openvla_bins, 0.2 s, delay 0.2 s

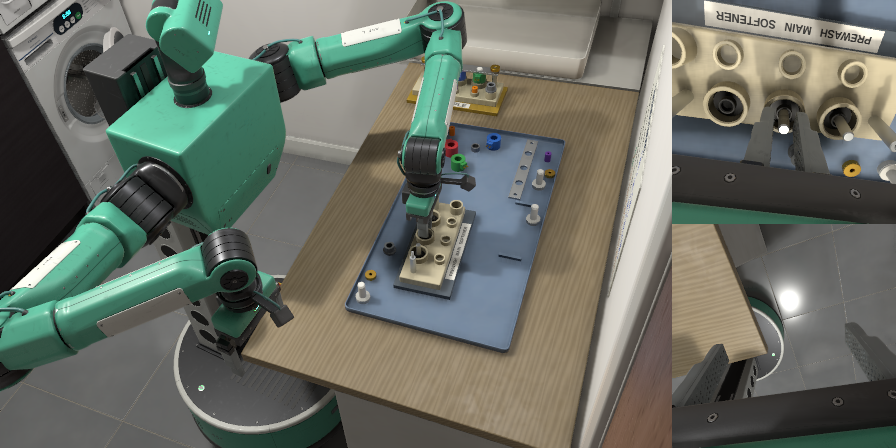R -129 194 1109, 12 68 72, -49 67 -56, 110. L 197 8 1471, 12 69 72, -37 70 -61, 18. Base. Camera 1161, -12 -68 -72

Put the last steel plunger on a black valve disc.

128 128 128 128 128 128 255 126 122 122 128 128 128 40 128 128 128
